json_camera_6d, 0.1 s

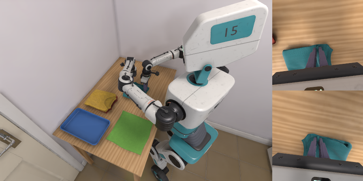R 82 -12 1180, 0 67 74, -38 69 -62, 11. L -41 -51 1218, 1 67 74, 38 -68 62, 11. Base. Camera 1662, -1 -68 -74
{"right": {"position": [0.082, -0.012, 1.180], "rotation": [0.924, 0.280, -0.260, -0.382, 0.685, -0.620], "gripper": 0.011}, "left": {"position": [-0.041, -0.051, 1.218], "rotation": [-0.924, -0.277, 0.265, 0.383, -0.685, 0.620], "gripper": 0.011}, "base": [0.000, 0.000, 0.000]}

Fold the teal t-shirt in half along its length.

{"right": {"position": [0.082, -0.010, 1.181], "rotation": [0.924, 0.275, -0.266, -0.382, 0.683, -0.622], "gripper": 0.007}, "left": {"position": [-0.042, -0.046, 1.221], "rotation": [-0.924, -0.277, 0.265, 0.383, -0.685, 0.620], "gripper": 0.007}, "base": [0.000, 0.000, 0.000]}
